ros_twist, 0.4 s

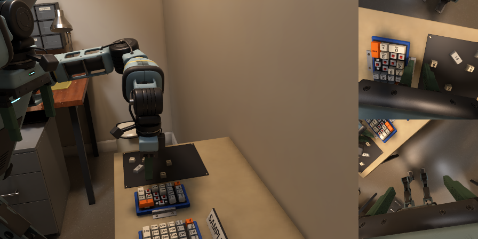R 351 -101 282, 0 0 -100, 0 -100 0, 110. L 521 89 50, -8 -4 -100, -33 95 -1, 22. Base. Camera 802 -652 546, -22 89 -40, 98 21 -6

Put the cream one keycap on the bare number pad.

right_twist: {linear: {x: 0.000, y: 0.000, z: 0.000}, angular: {x: 0.00, y: 0.00, z: 0.00}}
right_gripper: {position: 0.110}
left_twist: {linear: {x: -0.139, y: 0.172, z: 0.003}, angular: {x: -0.01, y: -0.01, z: -0.31}}
left_gripper: {position: 0.022}
cmd_vel: {linear: {x: 0.000, y: 0.000}, angular: {z: 0.000}}
